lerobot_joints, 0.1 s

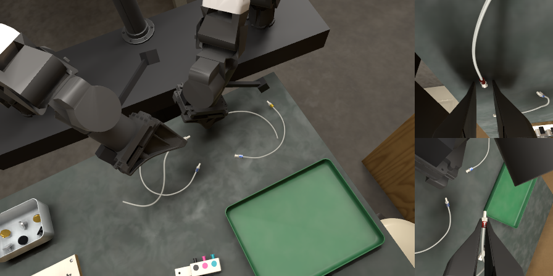R joints 39 0 126 15 84 99, 339 7 151, 43 48 -77, 70 37 62, 6. L joints 44 5 142 10 71 -40, 251 76 14, 5 -50 -87, 100 5 3, 22. Camera 573 29 637, -41 5 -91, 35 93 -11
{"right_j1.pos": 39.5, "right_j2.pos": -0.4, "right_j3.pos": 125.7, "right_j4.pos": 15.1, "right_j5.pos": 84.5, "right_j6.pos": 99.2, "right_grip.pos": 8, "left_j1.pos": 43.9, "left_j2.pos": 4.7, "left_j3.pos": 142.1, "left_j4.pos": 9.5, "left_j5.pos": 71.0, "left_j6.pos": -39.9, "left_grip.pos": 30}

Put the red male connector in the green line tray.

{"right_j1.pos": 39.5, "right_j2.pos": -0.4, "right_j3.pos": 125.7, "right_j4.pos": 15.1, "right_j5.pos": 84.5, "right_j6.pos": 99.2, "right_grip.pos": 0, "left_j1.pos": 43.9, "left_j2.pos": 4.7, "left_j3.pos": 142.0, "left_j4.pos": 9.6, "left_j5.pos": 71.0, "left_j6.pos": -39.9, "left_grip.pos": 30}
